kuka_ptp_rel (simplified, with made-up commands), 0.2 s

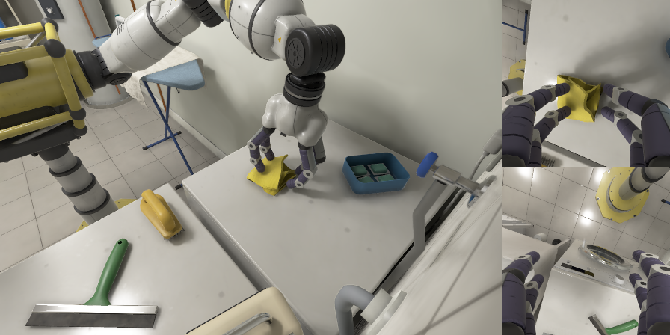R joints 111 33 -80 108 -67 104 140, 567 -163 964, 0 0 -100, -48 88 0, 202, tips 30 -117 235, 29 116 235, -29 116 235, -29 -116 235. L joints -50 141 36 60 -47 92 30, 787 633 892, -14 -7 -99, 89 43 -16, 72, tips 29 49 234, 29 -49 235, -29 -49 234, -29 49 235. Torso joints 402. Camera 1188 292 1396, -62 37 -69, 54 84 -4

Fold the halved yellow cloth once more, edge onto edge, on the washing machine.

L: PTP_REL {A1 0.05, A2 -0.15, A3 0.47, A4 -0.01, A5 -0.33, A6 0.35, A7 0.17}
